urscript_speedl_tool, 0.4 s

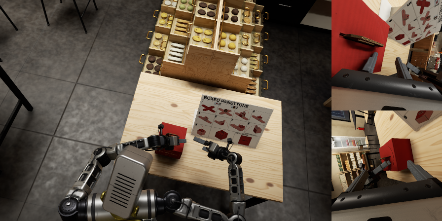R 297 1309 487, -66 53 53, 56 82 -13, 110. L 197 1373 524, 72 64 27, 69 -71 -16, 50. Base. Camera 1539, 7 88 46, 100 -8 0

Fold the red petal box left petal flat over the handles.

speedl(in_tool([0.000, 0.000, 0.000, 0.00, 0.00, 0.00]), a=5) # right
rq_move(0) # right
speedl(in_tool([0.067, -0.013, -0.145, 0.01, 0.00, 0.00]), a=5) # left
rq_move(73) # left
set_base([0.000, 0.000, 0.000])
